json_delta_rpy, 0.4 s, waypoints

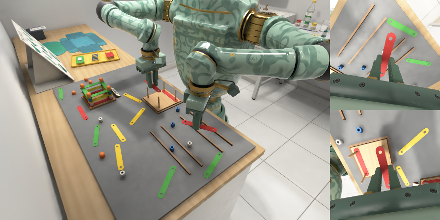R 403 -19 119, -1 0 -100, 99 -16 -1, 17. L 473 268 128, 0 0 -100, 94 35 0, 17. Base. Camera 858 525 550, -54 -56 -63, -71 70 -2

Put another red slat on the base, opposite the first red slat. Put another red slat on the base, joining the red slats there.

{"right": {"position": {"x": 1.1, "y": -0.8, "z": -32.2}, "rotation": {"roll": 0.1, "pitch": -0.1, "yaw": 0.4}, "grip": 0.09}, "left": {"position": {"x": 0.4, "y": -0.5, "z": -0.2}, "rotation": {"roll": 0.1, "pitch": 0.1, "yaw": 0.0}, "grip": 0.09}}
